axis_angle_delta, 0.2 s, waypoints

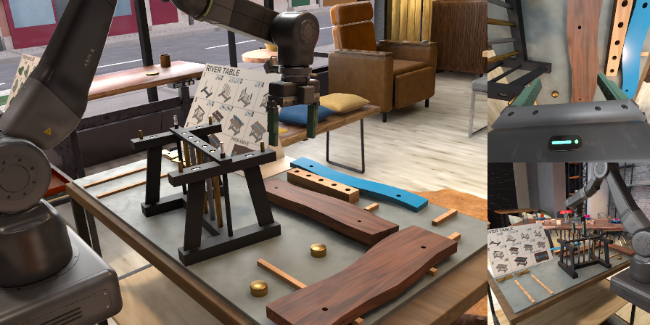R 626 -74 200, -10 0 -99, 99 3 -10, 104. Base. Camera -71 -845 532, 55 76 -35, 79 -61 -8

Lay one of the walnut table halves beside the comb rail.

position: 2.4 -1.5 -4.1; rotation: 0.01 0.25 0.97 3.1
base: 0.0 0.0 0.0
